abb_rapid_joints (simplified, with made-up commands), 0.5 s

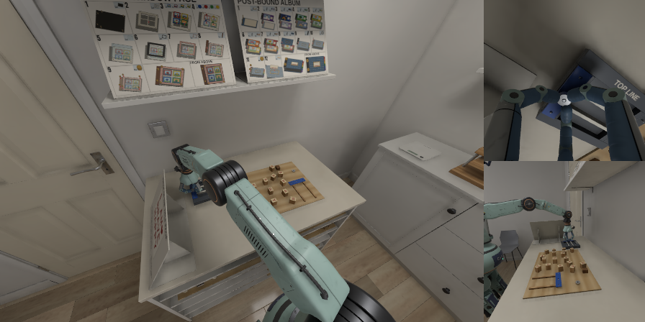R joints -17 68 40 -1 67 102, 659 204 32, 0 1 -100, 9 -100 -1, 15, tips 0 -16 133, 15 5 132, -11 10 132. Torso joints 311. Base. Camera 46 177 722, 70 -29 -65, -39 -92 0
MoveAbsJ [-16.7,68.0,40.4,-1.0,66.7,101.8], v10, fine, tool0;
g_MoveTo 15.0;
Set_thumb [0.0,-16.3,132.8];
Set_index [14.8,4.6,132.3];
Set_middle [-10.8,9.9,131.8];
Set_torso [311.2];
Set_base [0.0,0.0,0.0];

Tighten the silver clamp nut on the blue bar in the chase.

MoveAbsJ [-16.7,68.1,40.2,-1.0,66.8,90.0], v10, fine, tool0;
g_MoveTo 0.0;
Set_thumb [0.0,-2.9,124.1];
Set_index [-3.5,-1.9,119.3];
Set_middle [0.8,-5.4,118.8];
